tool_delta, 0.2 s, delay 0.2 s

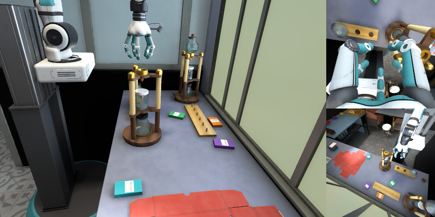R -105 163 916, 0 100 -1, -61 0 -79, 66, tips 0 -41 146, 39 -12 147, 24 33 147, -24 33 147, -39 -13 147. Base. Camera 531, 2 43 90, 100 -4 0

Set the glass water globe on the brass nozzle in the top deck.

R418427530500499472501t500500500i500500500m500500500r499501500l500500500 B500500500
